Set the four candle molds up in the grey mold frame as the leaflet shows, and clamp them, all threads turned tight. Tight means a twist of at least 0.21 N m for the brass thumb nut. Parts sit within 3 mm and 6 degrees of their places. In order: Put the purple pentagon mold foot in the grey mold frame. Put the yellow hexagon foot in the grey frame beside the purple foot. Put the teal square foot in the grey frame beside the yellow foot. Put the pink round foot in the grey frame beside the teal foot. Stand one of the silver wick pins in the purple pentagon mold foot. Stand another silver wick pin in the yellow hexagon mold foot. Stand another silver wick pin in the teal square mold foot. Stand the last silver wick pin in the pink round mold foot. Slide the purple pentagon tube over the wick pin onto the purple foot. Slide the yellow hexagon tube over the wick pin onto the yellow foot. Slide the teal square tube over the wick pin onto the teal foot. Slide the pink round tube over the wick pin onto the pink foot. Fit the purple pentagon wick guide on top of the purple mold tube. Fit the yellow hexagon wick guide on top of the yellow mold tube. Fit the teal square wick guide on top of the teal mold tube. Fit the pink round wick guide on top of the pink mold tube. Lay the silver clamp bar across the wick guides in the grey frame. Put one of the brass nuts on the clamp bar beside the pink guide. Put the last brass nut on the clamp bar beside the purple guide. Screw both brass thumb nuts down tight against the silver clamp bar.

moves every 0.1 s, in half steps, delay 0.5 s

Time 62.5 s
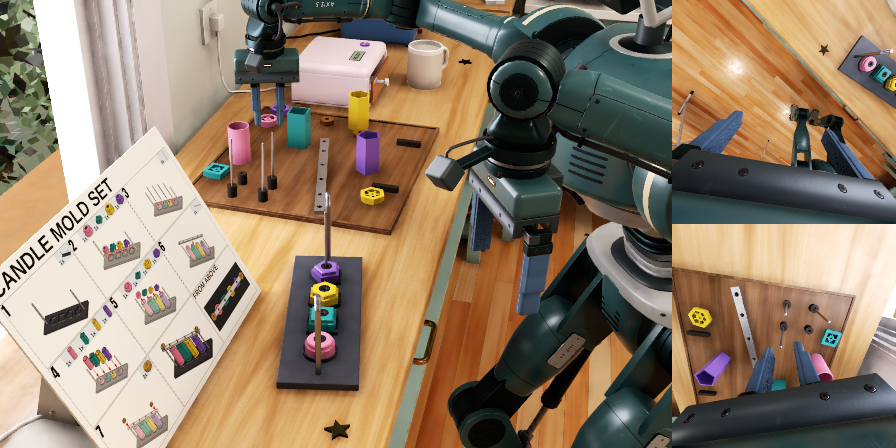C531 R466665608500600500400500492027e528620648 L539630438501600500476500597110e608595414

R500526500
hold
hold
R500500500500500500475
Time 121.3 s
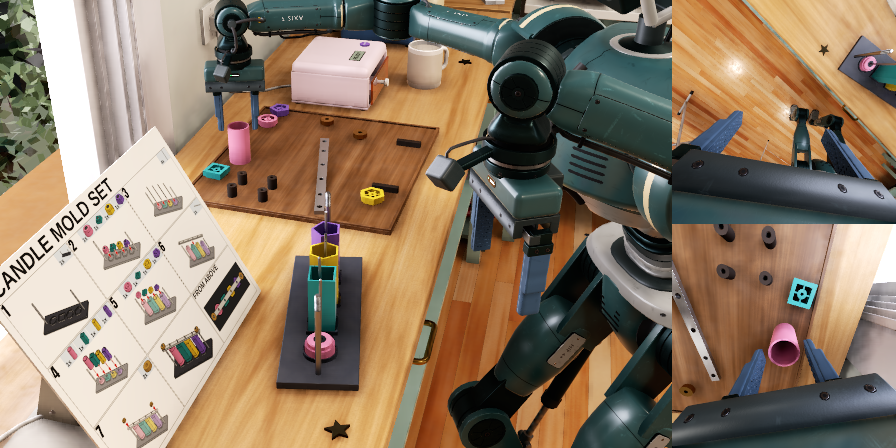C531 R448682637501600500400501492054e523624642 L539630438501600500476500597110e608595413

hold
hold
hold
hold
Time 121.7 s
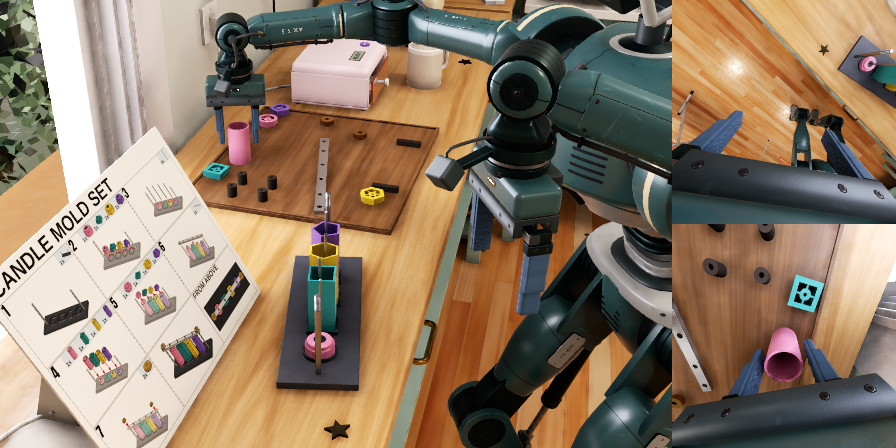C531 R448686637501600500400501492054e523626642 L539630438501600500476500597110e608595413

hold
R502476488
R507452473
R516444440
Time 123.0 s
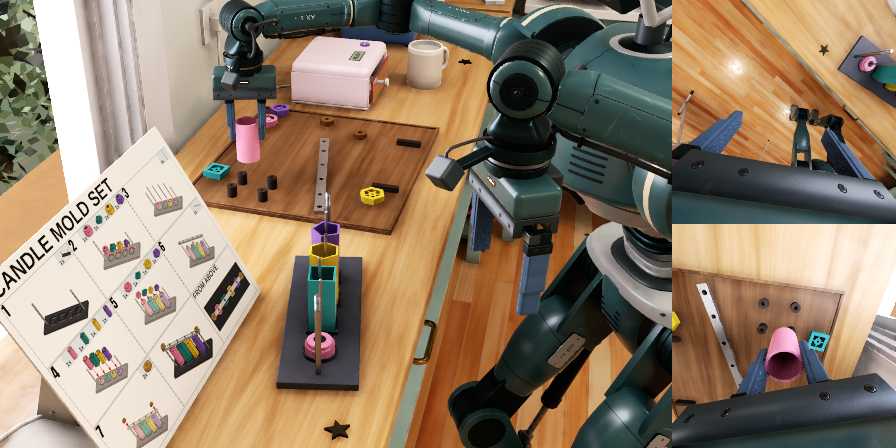C531 R458670601500600500400500495041e523620641 L539630438501600500476500597110e608595413

R533468376
R533468376500502500500
R535470376498502500500e478474416
R535470376498502500500e483472409
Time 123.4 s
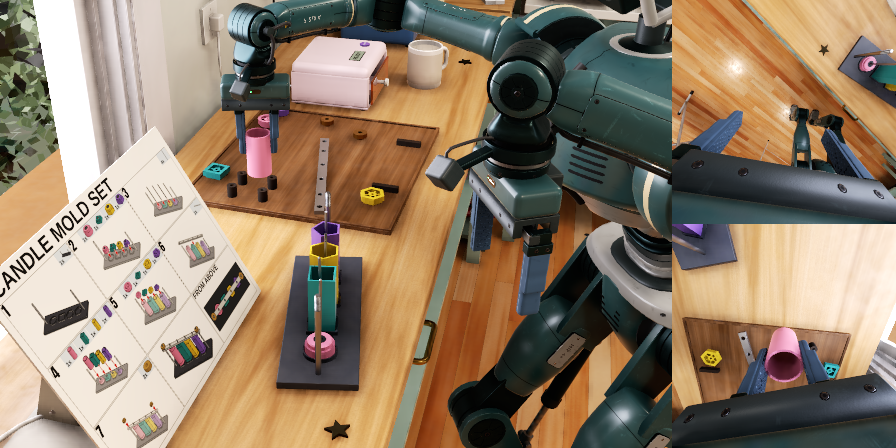C531 R466663574500600500400500497041e517615631 L539630438501600500476500597110e608595414

R535470376500504500500
R533470378
R535468376
R535468376498502500500
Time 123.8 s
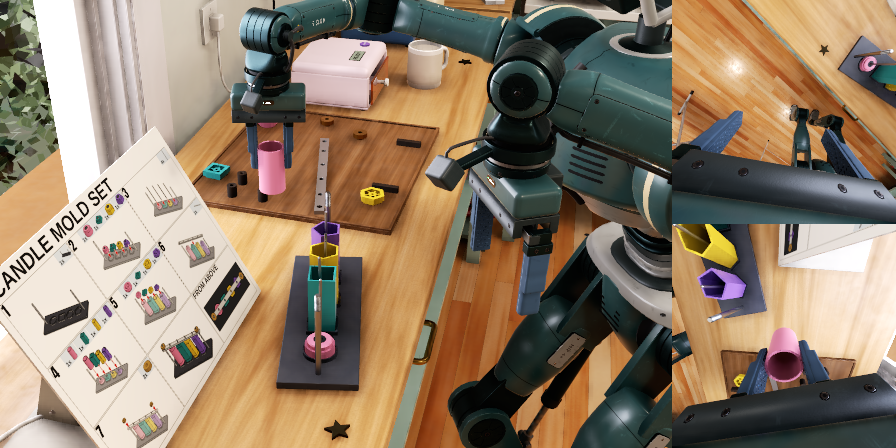C531 R473657547501600500400501499041e511611614 L539630438501600500476500597110e608595413

R534470378498504500500
R534472378
R531480386500502502500
R526494399500502502500
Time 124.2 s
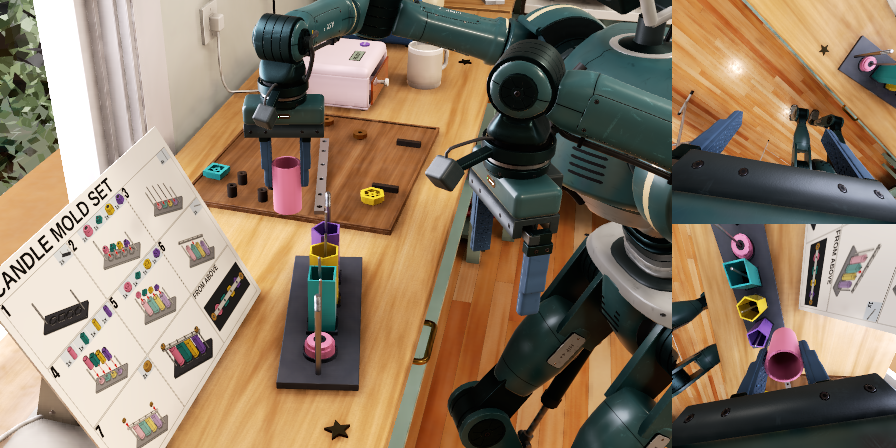C531 R480651523501600501400501501041e510606591 L539630438501600500476500597110e608595414

R519526426500502502500
R511558453
R502578478
R499586494
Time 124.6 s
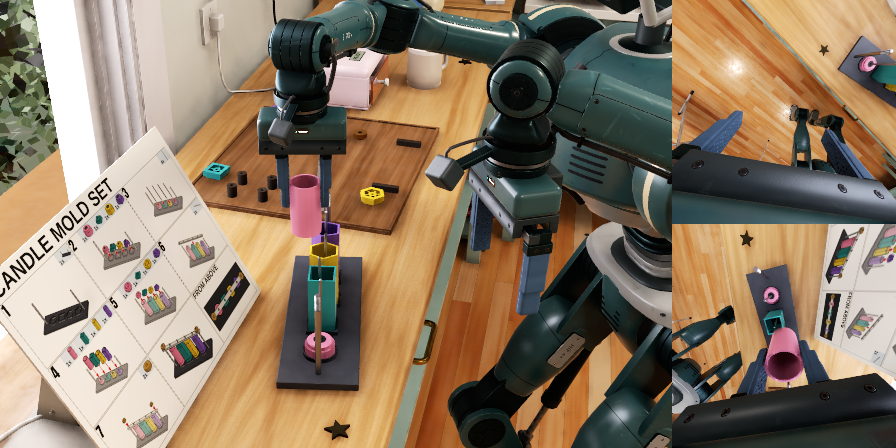C531 R488645495501600501400501503041e517604564 L539630438501600500476500597110e608595414

R498590502
R500588500
R500574500
R500556500
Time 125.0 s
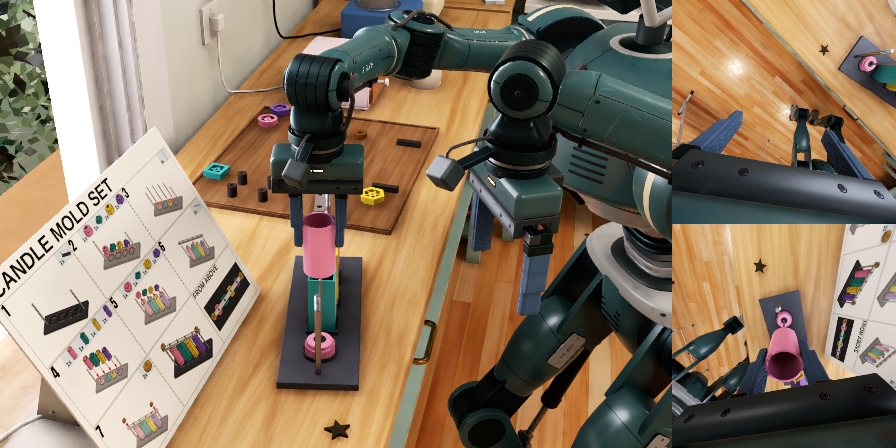C531 R491655486501600501400501504041e522610553 L539630438501600500476500597110e608595413

R500530500
R500510500
hold
hold
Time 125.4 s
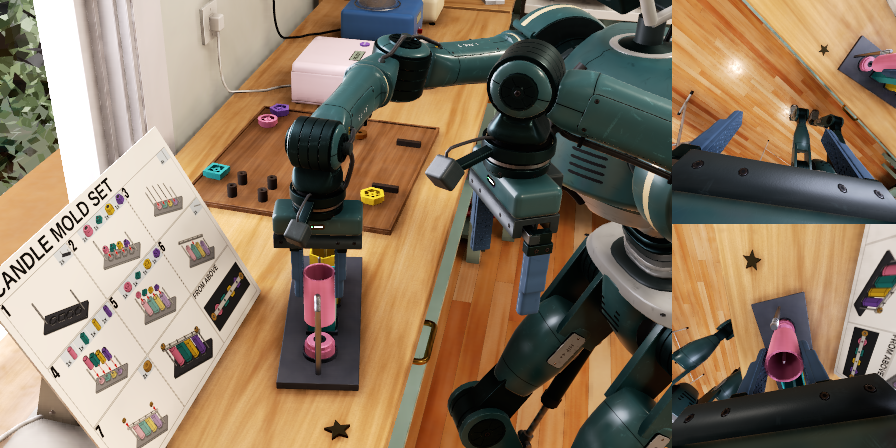C531 R491674486501600500400501504041e519619555 L539630438501600500476500597110e608595413

hold
R500500502
R500504502500500498500
R500508502
R502510500
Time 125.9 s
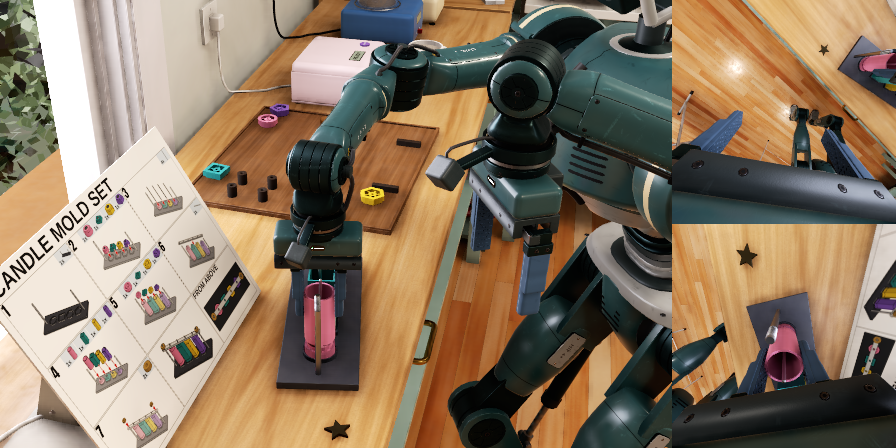C531 R491678486500600500400500504041e518621555 L539630438501600500476500597110e608595413

R500512500
R500512500
R500512500
R500510500
hold
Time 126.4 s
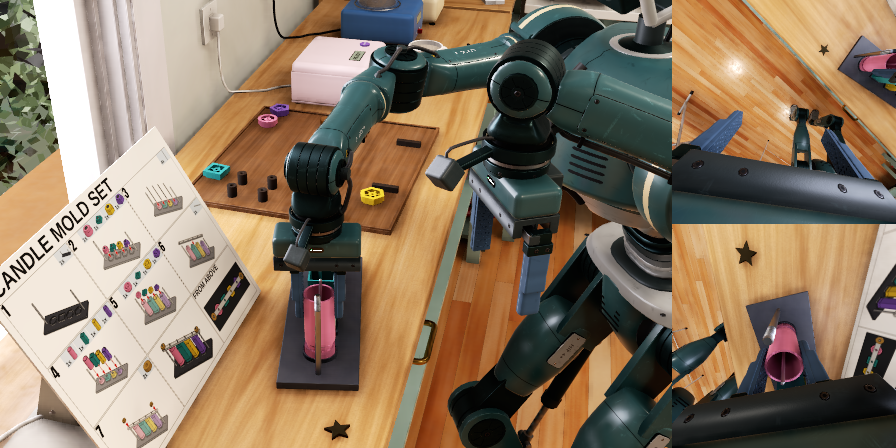C531 R491679486501600501400501504041e518621555 L539630438501600500476500597110e608595413

R500508500
hold
hold
R500508500500500500512
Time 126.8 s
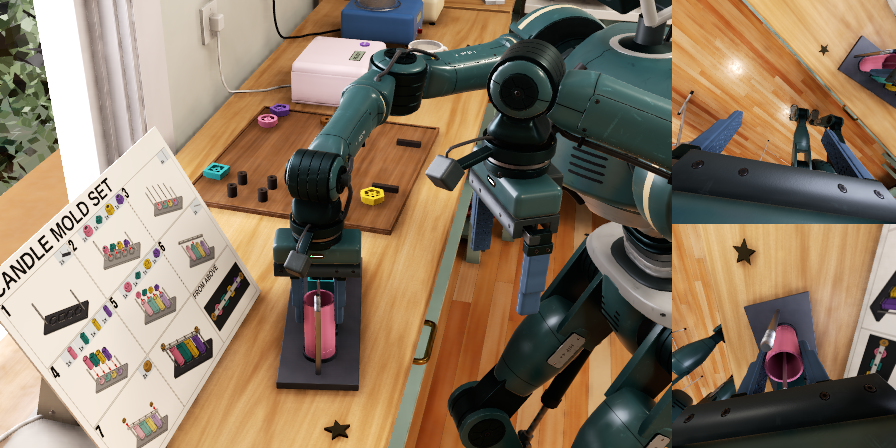C531 R491681486501600500400501504041e518622555 L539630438500600500476500597110e608595413

hold
hold
hold
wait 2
R500472500
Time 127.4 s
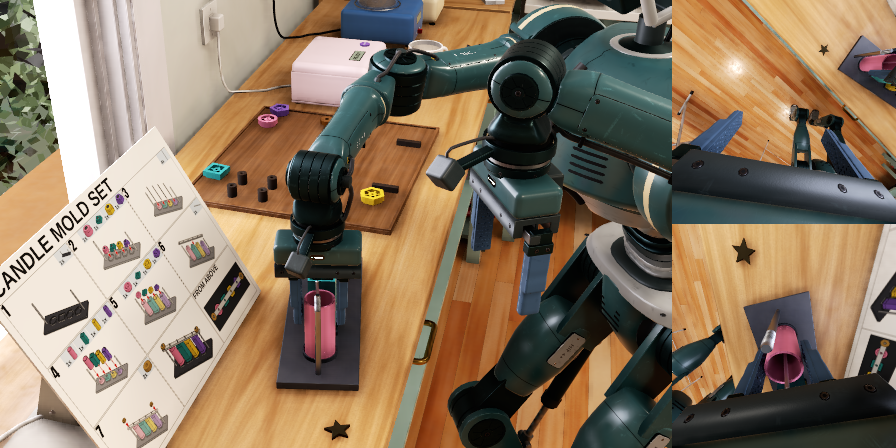C531 R491682486501600500400501504053e518623556 L539630438501600500476500597110e608595413

R500438500
R500406502
R501390506
R499402526
R493428554
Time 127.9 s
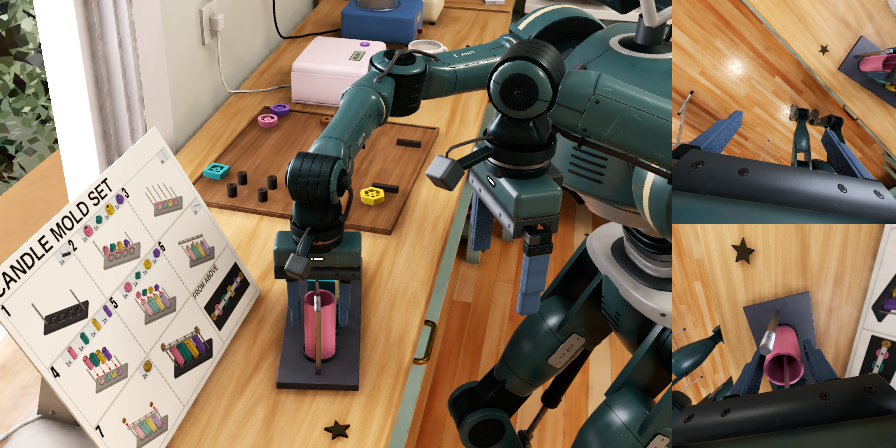C531 R491681486501600500400501504053e518622556 L539630438501600500476500597110e608595413

R487464587502500498500
R486492611504498499503
R485508626
R484514631504498501500e477496626
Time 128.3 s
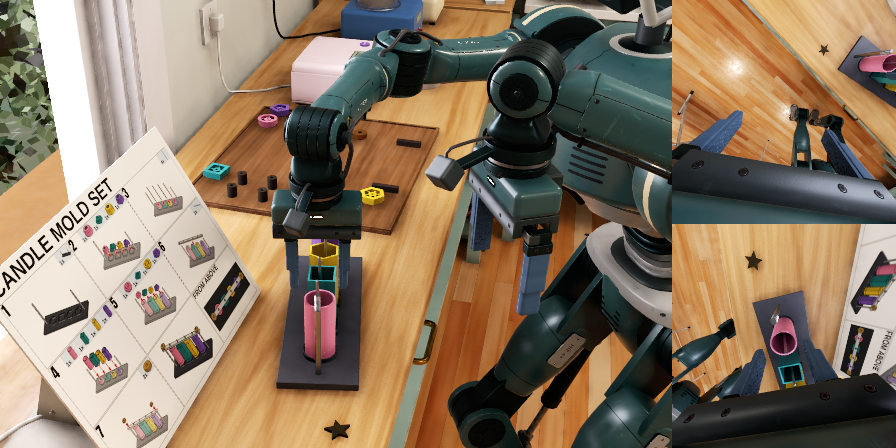C531 R491661487501600500400501504053e519611558 L539630438501600500476500597110e608595413

R484516633
R484516631504500499500
R482516631504498499500
R482516631504498499500
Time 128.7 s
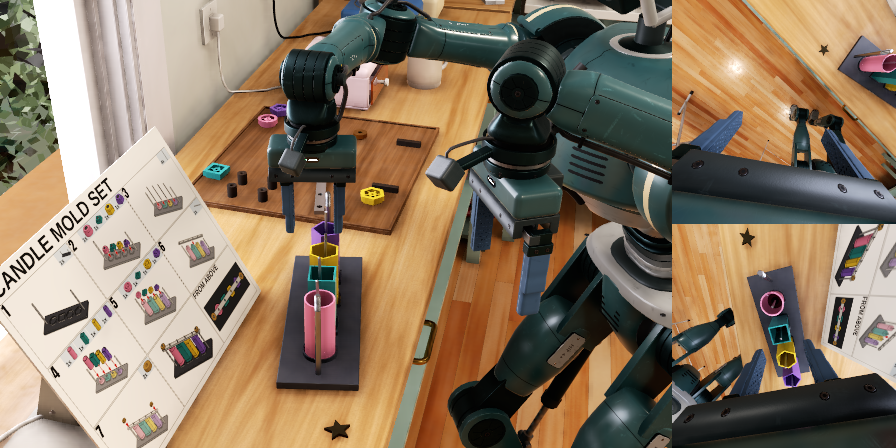C531 R488654507501600502400501503056e511608580 L539630438501600500476500597110e608595413

R484514631504498499503
R484514631506498499500
R484514631e538512595
R484514629504500499500e544510588
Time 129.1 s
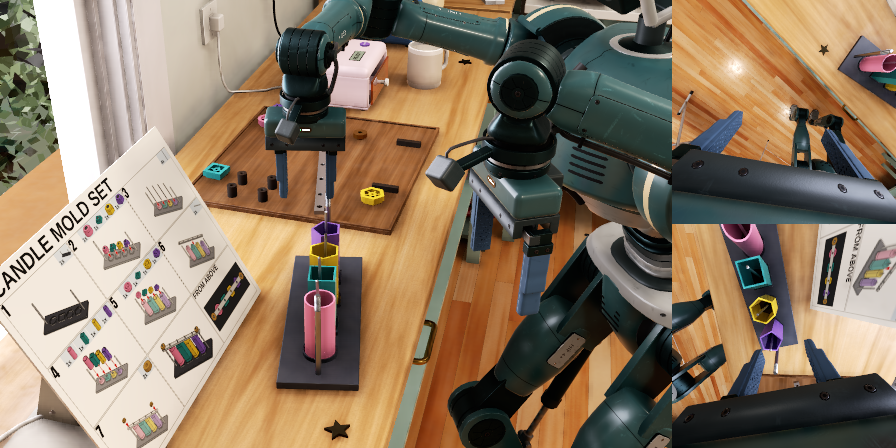C531 R484658539500600504400500502056e510609607 L539630438501600500476500597110e608595413

R484514629504498501500e547516583
R484514629504498501500e548518575
R484514631504498499500e550516567
R484512631504500499503e549516559
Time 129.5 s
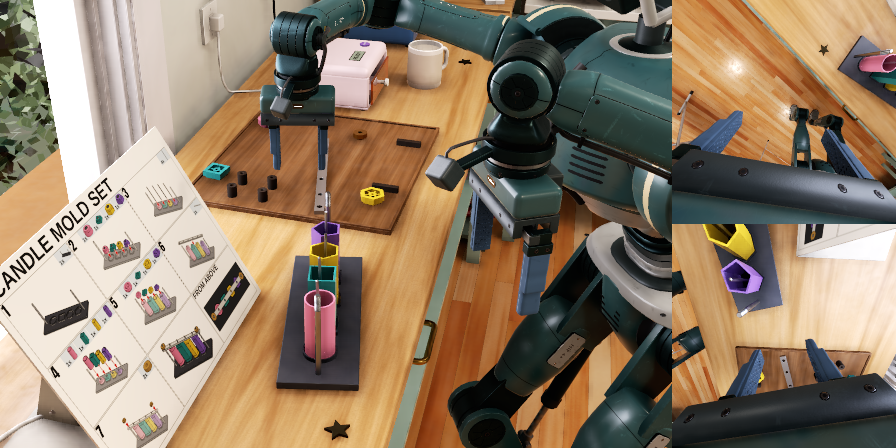C531 R480661568500600507400500501059e517612629 L539630438501600500476500597110e608595413

R484512629504500501500e551516553
R484514631504498501500
R482514629
R482514629504498499500
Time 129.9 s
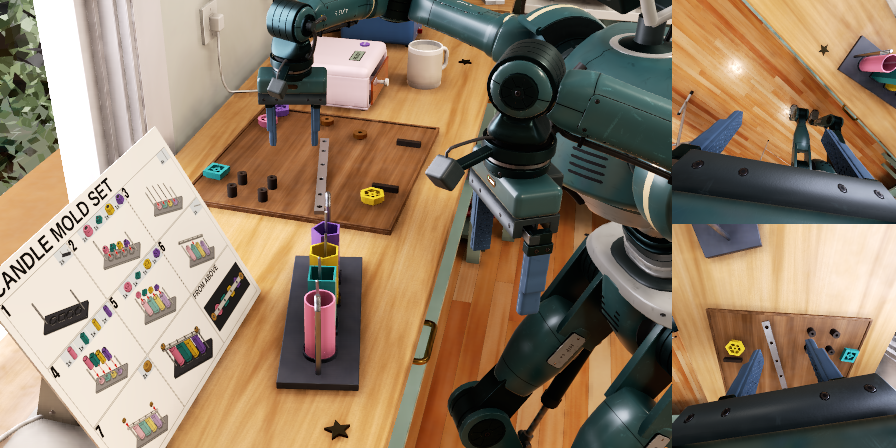C531 R477664596500600509400500499059e527615646 L539630438501600500476500597110e608595413

R484514629
R484512629504498501503
R484512631
R482514629504498501500
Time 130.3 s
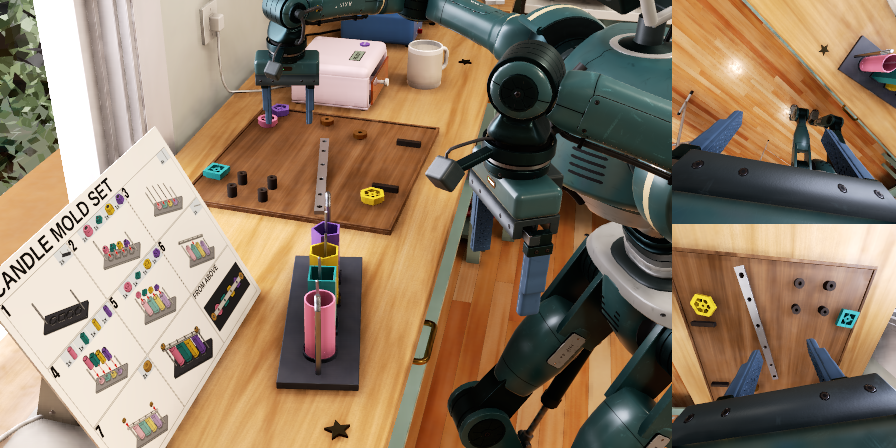C531 R474666621500599511400500498062e538619656 L539630438501600500476500597110e608595413

R482514629506498501500
R483514625e485496491
R484516613504500503500e478494485
R484520599505498503500
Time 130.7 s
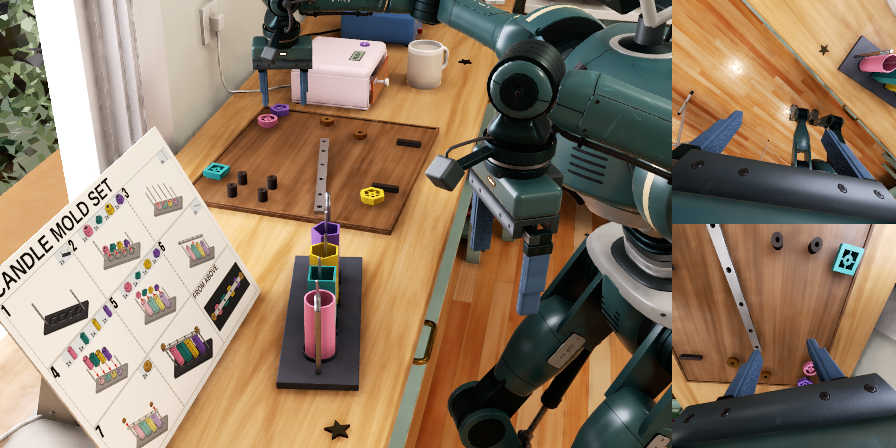C531 R470669653500599513400501497062e543622660 L539630438500600500476500597110e608595413

R487540575
R489558553
R492562531
R496552511
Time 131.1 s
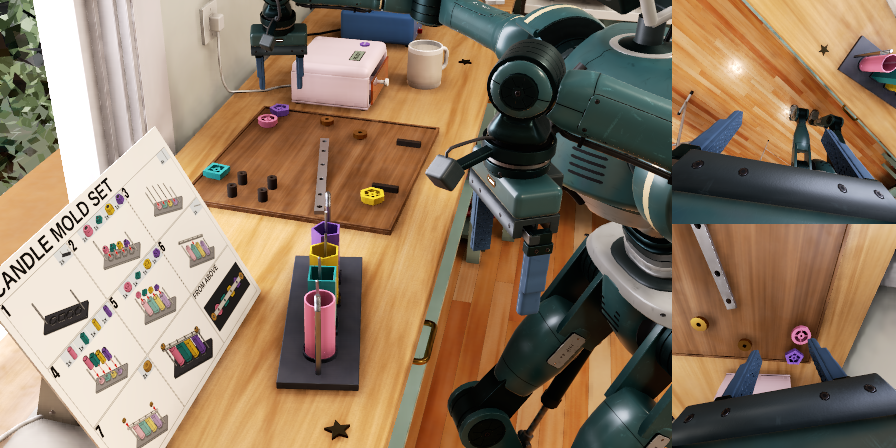C531 R467672677500599515400501496065e540622659 L539630438500600500476500597110e608595413

R498530502
hold
hold
hold
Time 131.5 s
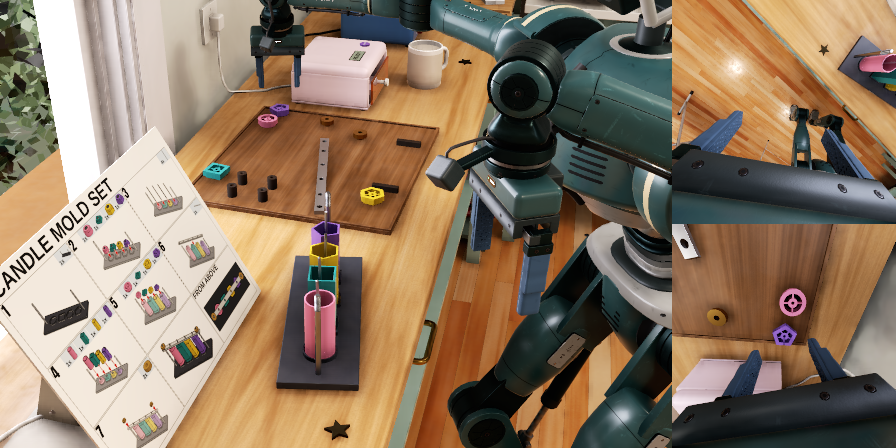C531 R465682692500599517400500495065e534625654 L539630438501600500476500597110e608595414

hold
R500514500500500500496
R500530502498500500491
R500534502
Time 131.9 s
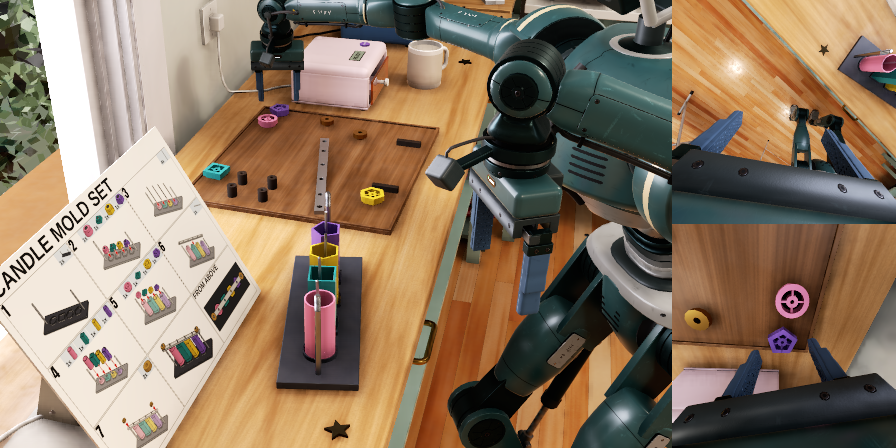C531 R465687693499598517400500495065e534627654 L539630438501600500476500597110e608595414

R498526500
R500514500
R500504500
hold
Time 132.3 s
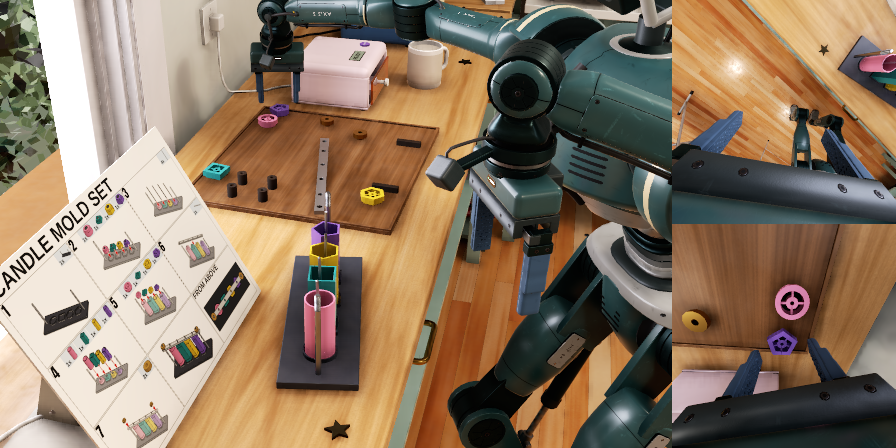C531 R465690693499599517400500495056e533628653 L539630438501600500476500597110e608595414

R500498500500502500475
hold
R500500500
hold
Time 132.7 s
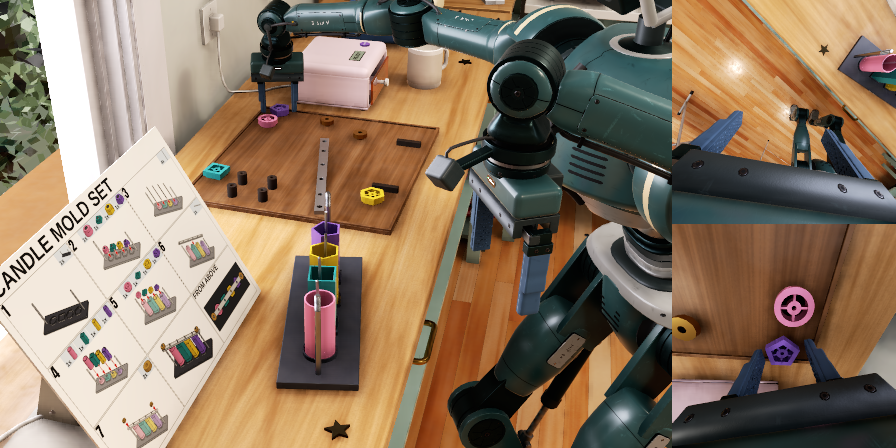C531 R464694693499599517400500495056e532630652 L539630438501600500476500597110e608595414

hold
hold
hold
hold
R501474494
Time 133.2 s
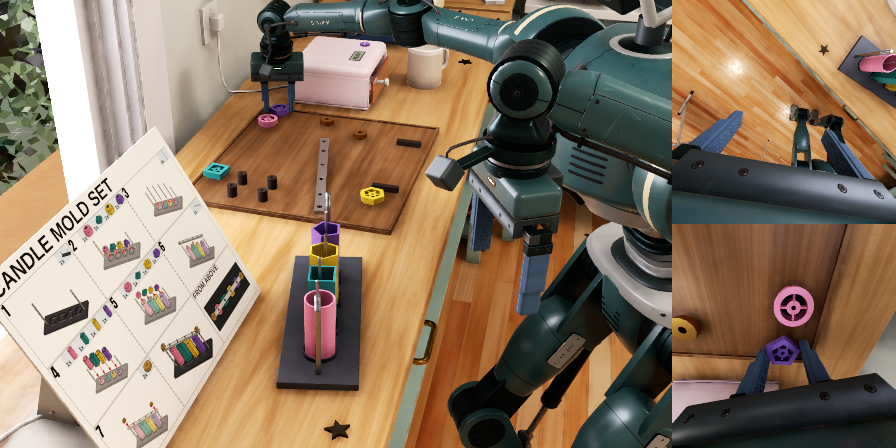C531 R465694693499599517400500496041e532630652 L539630438501600500476500597110e608595414

R501450484
R508438459
R514440429
R519454404
R521468386500502498500
R522474380
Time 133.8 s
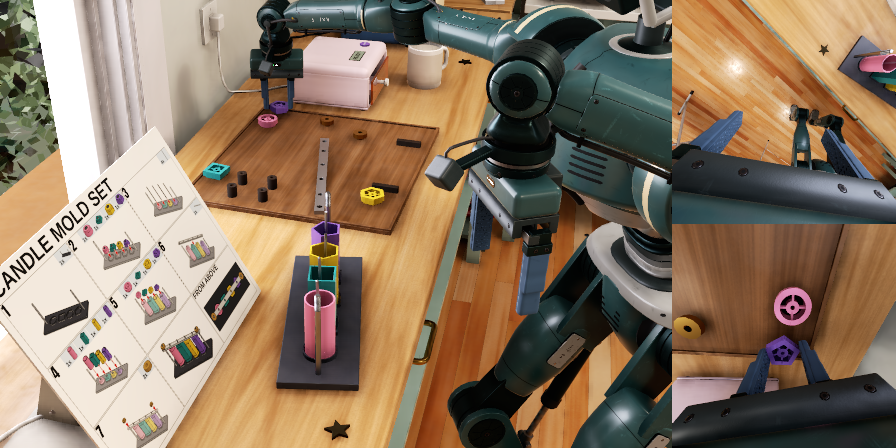C531 R465688692499599517400500496041e534627654 L539630438501600500476500597110e608595414

R522476378
R523476376498502500500
R521476376498504500500
R521478376
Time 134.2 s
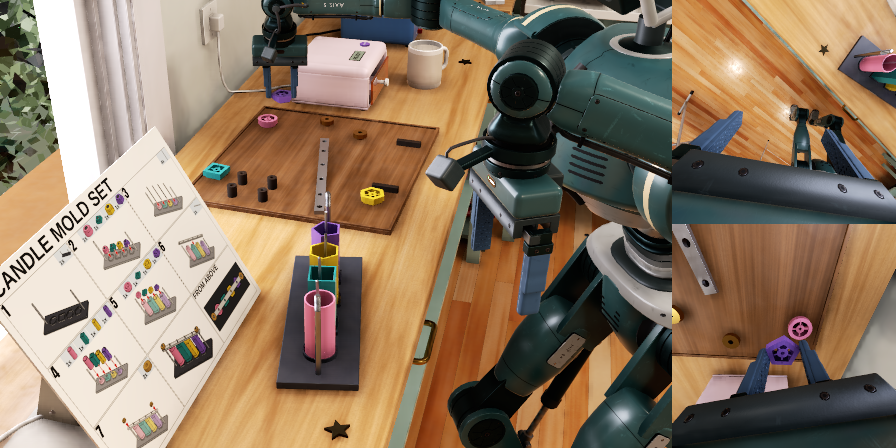C531 R468678672499598517400500496041e544624661 L539630438501600500476500597110e608595414

R523478376
R523476374500502498500e461482472
R521476376e458480467
R521478376e453480460
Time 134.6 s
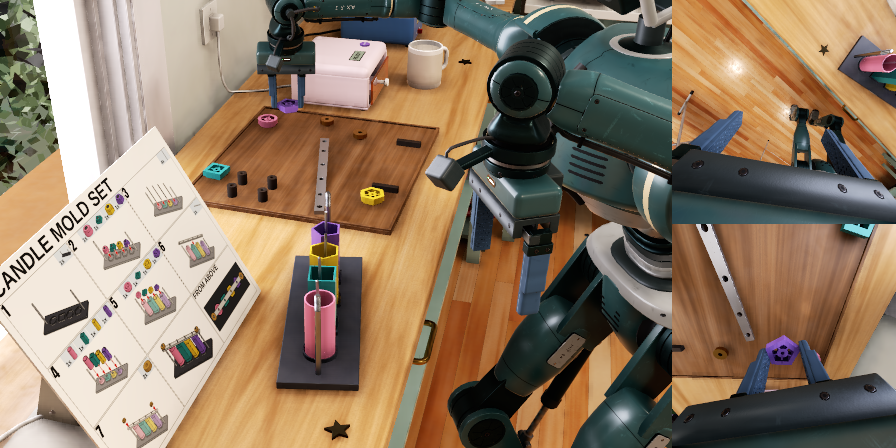C531 R473673646499598517400499498041e544623661 L539630438501600500476500597110e608595414

R522478378498502500500e450482453
R522474378e449478447
R523476376498502500500e447478438
R520478378e447480430
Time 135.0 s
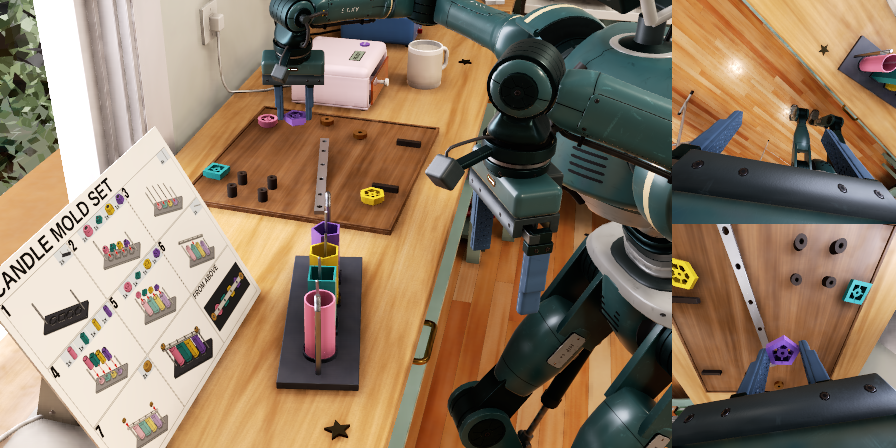C531 R478667619500598518400500499041e537620656 L539630438501600500476500597110e608595413

R520476378500502500500e448480422
R522476378e454468413
R522476380500502500500e461464409
R522476380e470456404
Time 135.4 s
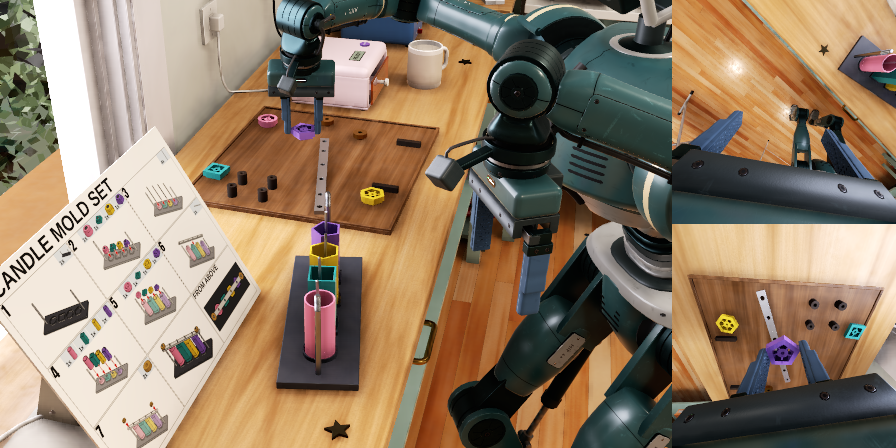C531 R482662593500598517400500501041e526615644 L539630438501600500476500597110e608595413

R519478383498502500500e478458404
R516486397e485472413
R515496413
R512510441
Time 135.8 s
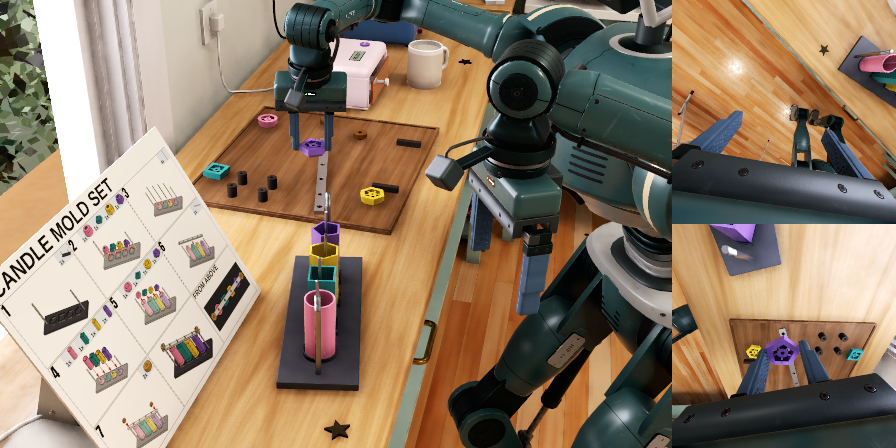C531 R487657566500598518400500502041e516609626 L539630438501600500476500597110e608595414

R507522467
R501518486
hold
R500500500500502500500
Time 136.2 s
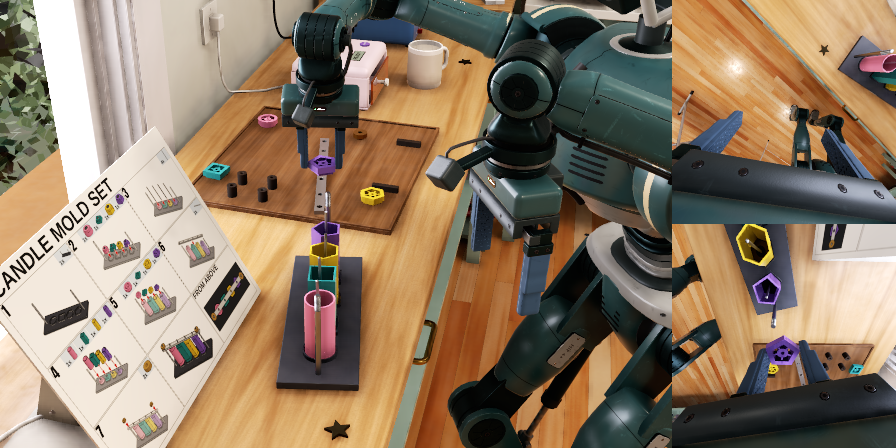C531 R491654543501598518400500503041e512603606 L539630438501600500476500597110e608595413

hold
hold
R498508487
R499514475
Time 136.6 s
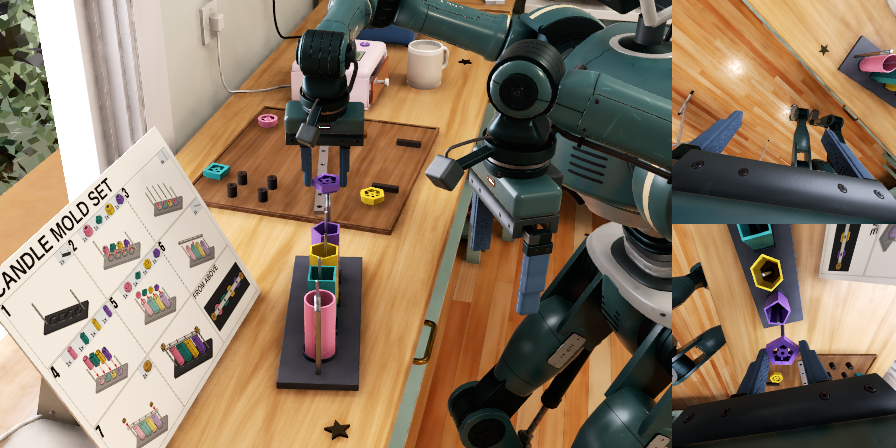C531 R492657539501599517400500503041e511604602 L539630438501600500476500597110e608595413

R500516471498502500500
R499516475
R499516485
R499516496
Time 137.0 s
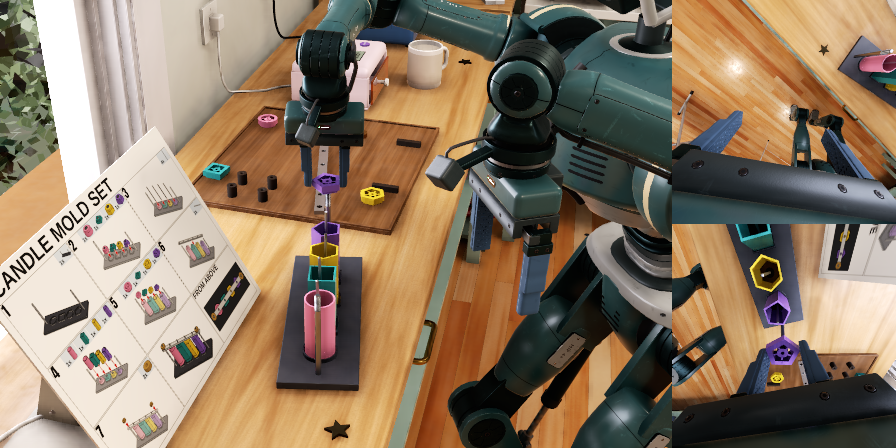C531 R492657538501599517400500504041e511604601 L539630438501600500476500597110e608595413

R500516500
R500516500
R500514500
R500512500
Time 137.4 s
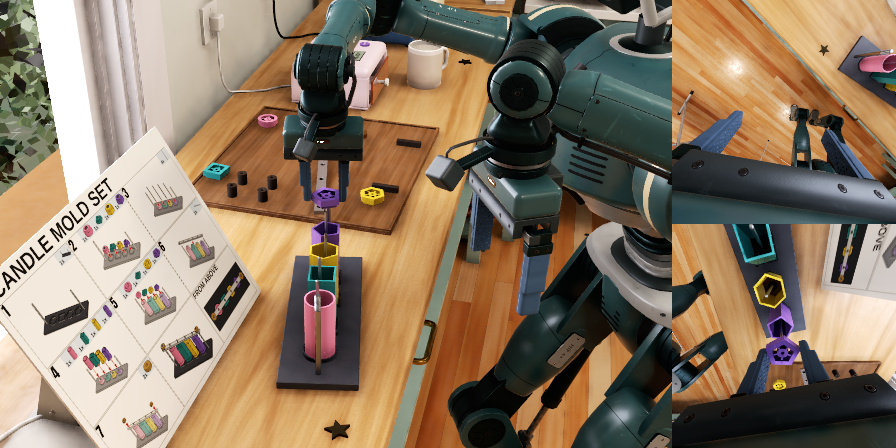C531 R492661533501599516400500505041e510606597 L539630438501600500476500597110e608595413

hold
hold
R500500500
hold
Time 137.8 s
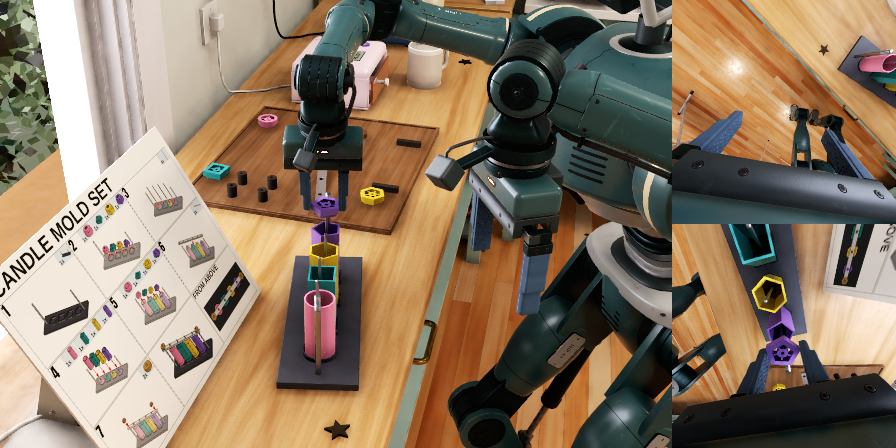C531 R492664533501599516400500505041e510608597 L539630438501600500476500597110e608595413

hold
R500508498
R501514494500498500500
R500516492
R499514494
R501512496
R500512498
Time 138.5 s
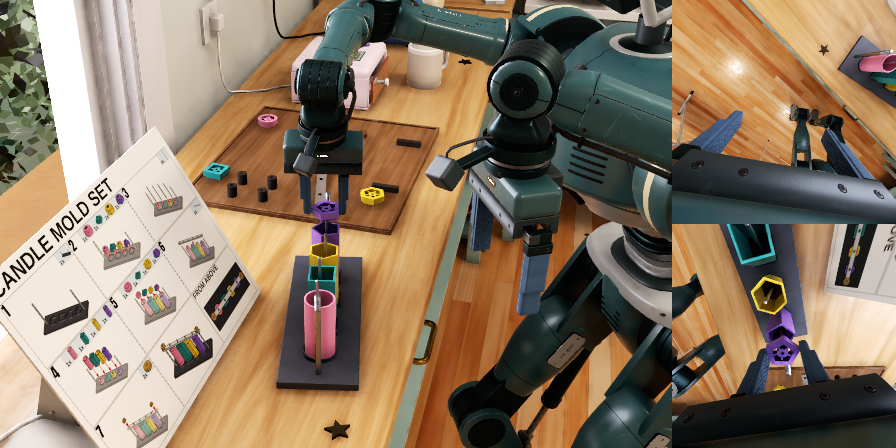C531 R492665533501599516400500505041e509608597 L539630438501600500476500597110e608595413

R500510500
R500510500
R500508500
R500510500
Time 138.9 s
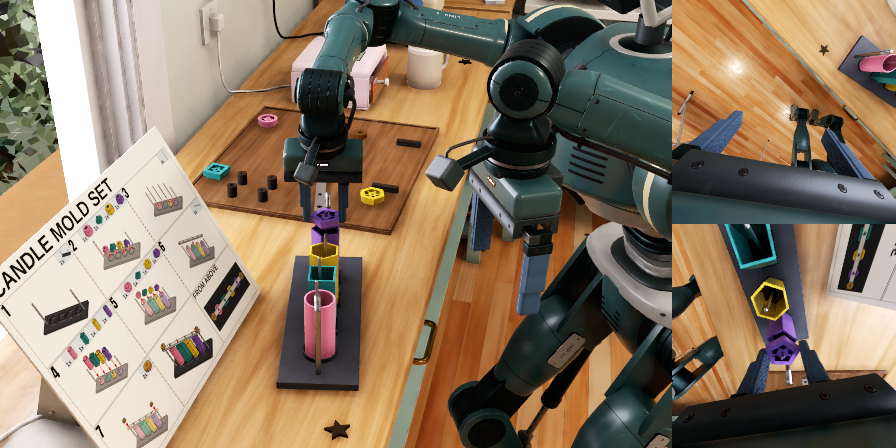C531 R492669531501599516400500504041e509610595 L539630438501600500476500597110e608595413

hold
hold
hold
R500504500500500500513
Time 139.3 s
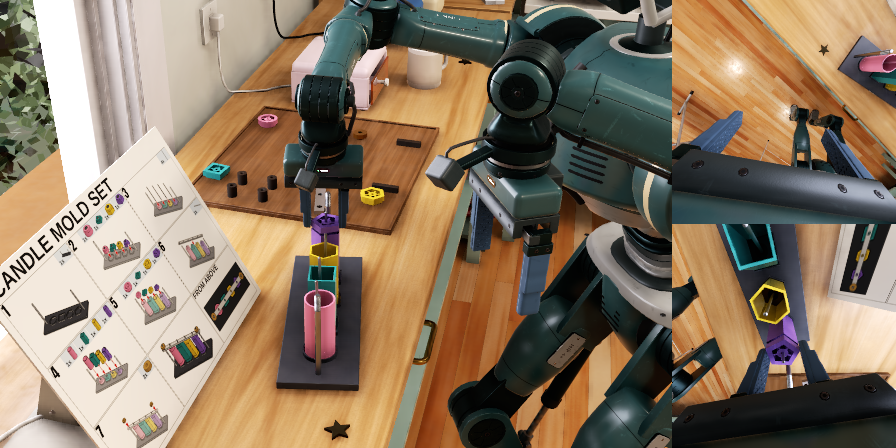C531 R492671531501599516400500504041e509611595 L539630438501600500476500597110e608595413

hold
hold
hold
hold
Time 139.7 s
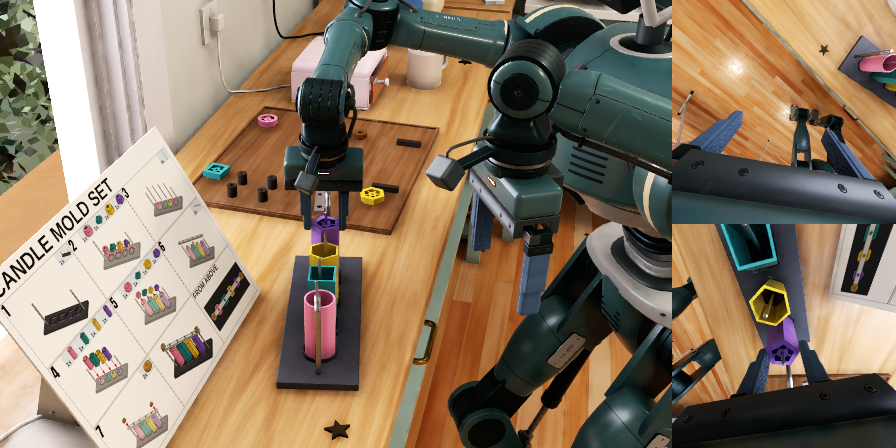C531 R492671531501599516400500504041e509611595 L539630438501600500476500597110e608595413

hold
R500472500
R502446502
R504428513
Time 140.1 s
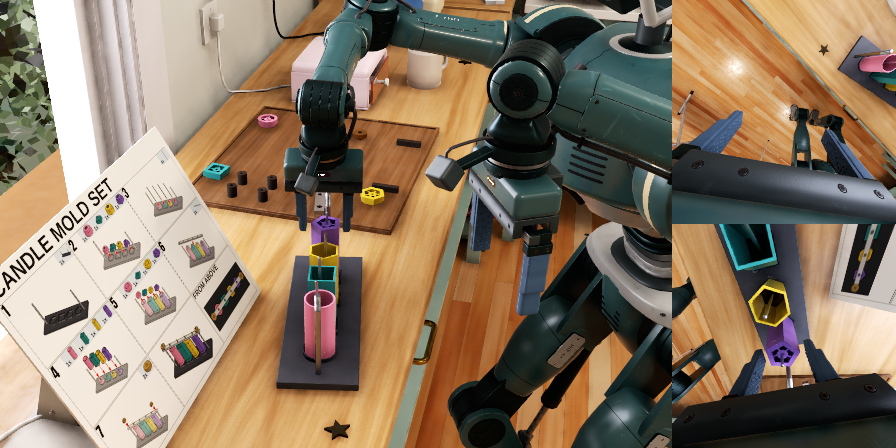C531 R492672531501599516400500504054e509611595 L539630438501600500476500597110e608595413

R507430526500500500503
R513456547498498500500
R521490569494496499500
R527518589492496498500e518508606
R531536602492496500503
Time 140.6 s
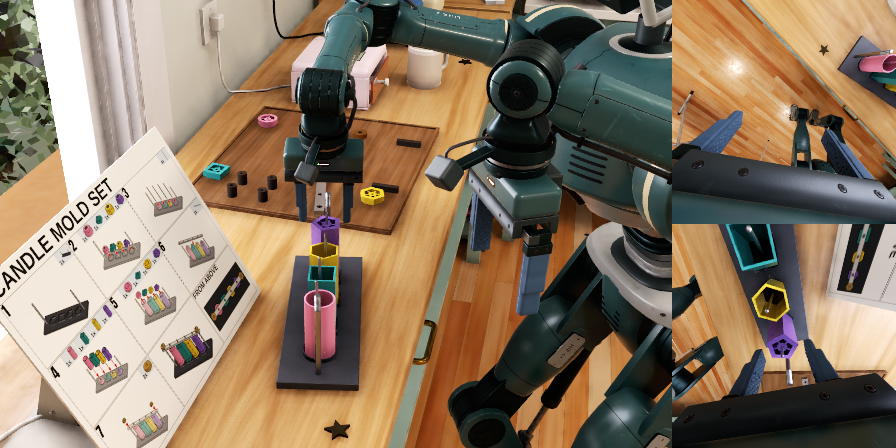C531 R492662532501599516400500504054e510607597 L539630438501600500476500597110e608595413

R533544609494496501500
R535546611494496499500
R535546611492494498500
R533544609492494498505
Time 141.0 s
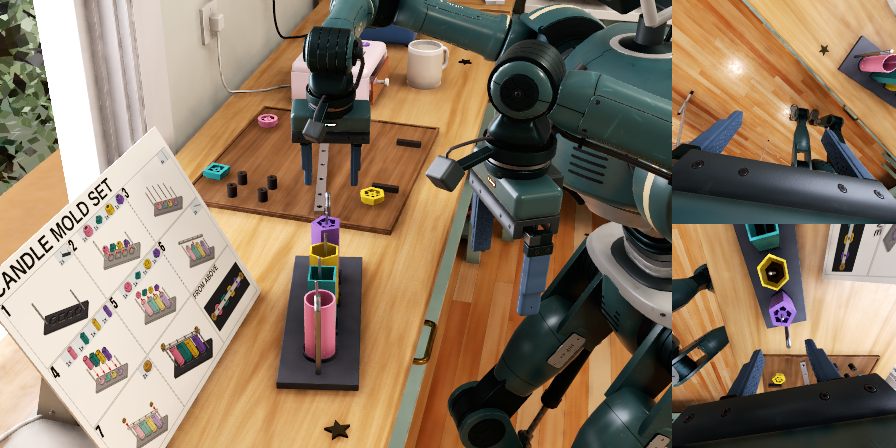C531 R496657544500599513400500502057e512605613 L539630438501600500476500597110e608595413

R532542604492494498500
R530544596490494498500
R525550578
R518556561
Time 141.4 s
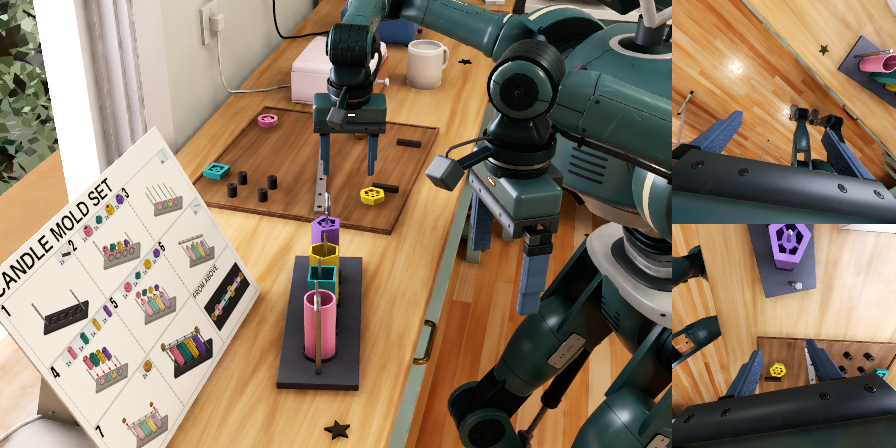C531 R503667567500600507400500499060e523613640 L539630438501600500476500597110e608595414

R511554537
R505544517
R501526506
hold
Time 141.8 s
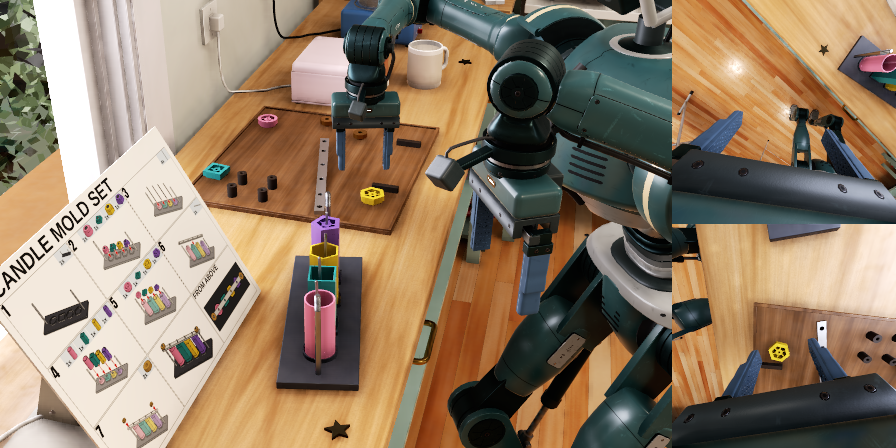C531 R510676589500600500400500494065e541622659 L539630438501600500476500597110e608595414

hold
hold
hold
R502516498500500502495
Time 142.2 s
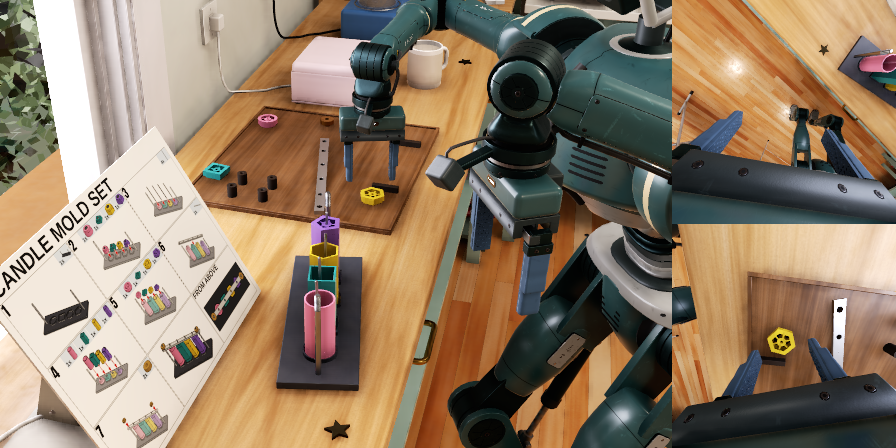C531 R512687596501600500400501494065e546625662 L539630438501600500476500597110e608595414

R507532497500500502489
R506536499e500500498
R502528500
R500516500
hold
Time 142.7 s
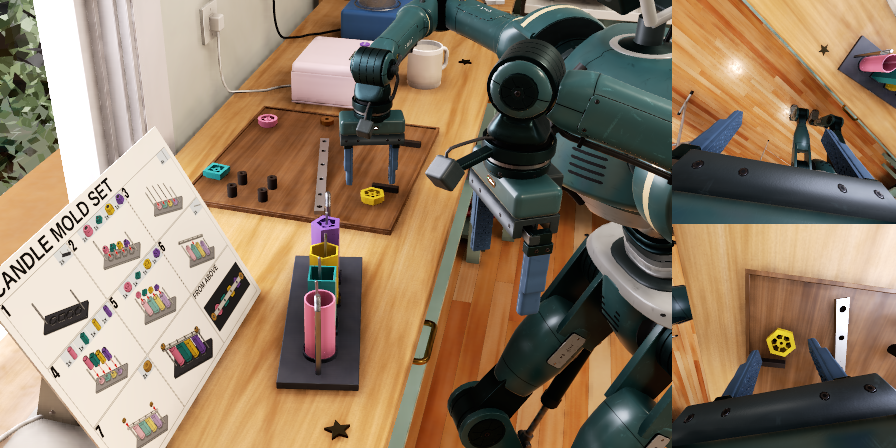C531 R512689596500600500400500494061e546626662 L539630438501600500476500597110e608595414

hold
R500500500500500500475
hold
hold
